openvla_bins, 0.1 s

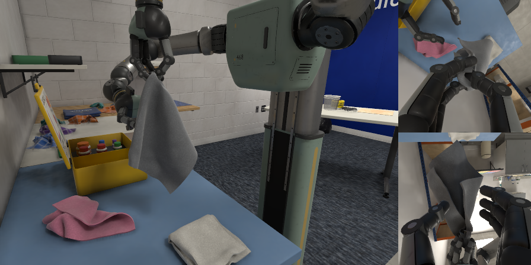R -149 -29 637, 62 50 -61, 76 -17 63, 50, tips 0 -35 145, 23 33 147, 0 33 146, -23 33 147. L -110 -133 538, 0 96 27, 97 7 -24, 1, tips 0 8 143, 23 10 142, 0 -10 148, -23 4 143. Base. Camera 412, 1 -96 -28

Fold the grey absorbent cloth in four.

133 132 123 128 128 128 102 128 128 128 128 128 128 128 128 128 128 128 128 128 128 128 128 128 128 0 128 128 128 128 128 128 128 128 128 128 128 128 128 128 128
